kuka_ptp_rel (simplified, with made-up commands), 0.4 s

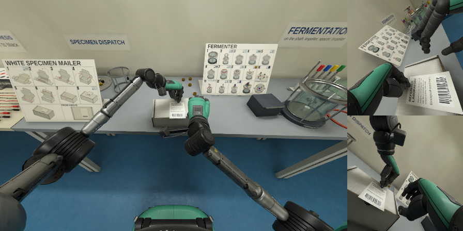R joints 19 23 -45 129 -41 -75 51, 499 -86 947, 65 -15 -74, 75 -3 66, 26, tips 15 26 124, 21 67 125, 4 67 125, -12 68 122, -27 70 109. L joints 59 17 -45 76 65 -62 -26, 607 -22 906, 10 -17 -98, -47 86 -20, 0, tips 12 -52 120, 21 -47 124, 3 -55 125, -12 -51 122, -27 -53 109. Torso joints 244. Base. Head 0 40. Camera 137 0 1296, 68 0 -73, 0 -100 0

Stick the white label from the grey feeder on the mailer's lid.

R: PTP_REL {A1 4.63, A2 0.48, A3 11.87, A4 0.14, A5 27.68, A6 -4.74, A7 -9.77}
R: GRIP(26.1)
L: PTP_REL {A1 -0.03, A2 0.06, A3 0.04, A4 0.05, A5 0.05, A6 0.00, A7 -0.03}
L: SET_thumb({thumb_x -3.2, thumb_y 22.0, thumb_z 10.2})
L: SET_index({index_x 1.7, index_y -12.3, index_z 5.9})
L: SET_middle({middle_x -1.3, middle_y -6.3, middle_z 4.2})
